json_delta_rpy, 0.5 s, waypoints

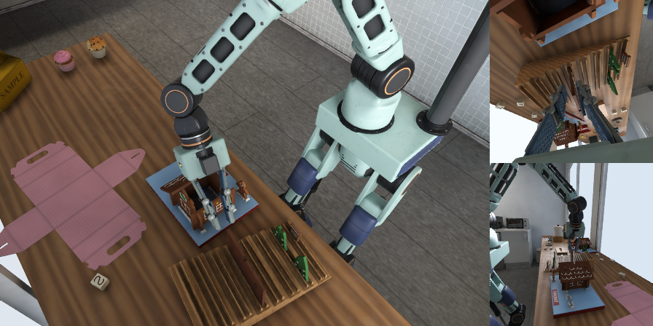R 506 -7 981, 9 49 -87, -99 17 0, 22. Base. Camera 727 341 1690, -40 -48 -78, -77 63 0

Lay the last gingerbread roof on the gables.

{"arm": {"position": {"x": 4.5, "y": 27.3, "z": -48.4}}, "base": {"forward": -0.2, "left": -0.1, "turn_left": 0.0}}
